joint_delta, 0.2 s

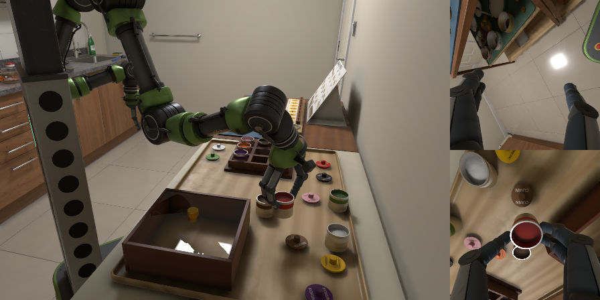R joints 76 21 93 38 -98 118, 268 -711 108, 0 0 -100, -100 6 0, 42, tips 0 -28 144, 12 31 146, -12 30 146. L joints -1 -35 139 0 -109 1, 307 218 56, 57 0 -82, -82 0 -57, 126, tips 0 75 145, 12 -74 147, -12 -74 147. Torso joints 642. Base. Camera -215 -1165 510, 52 76 -40, 82 -57 1

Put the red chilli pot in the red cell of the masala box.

R426453582480512577485t500515496i500487497m500487497 L500500500500500499500 B500500500
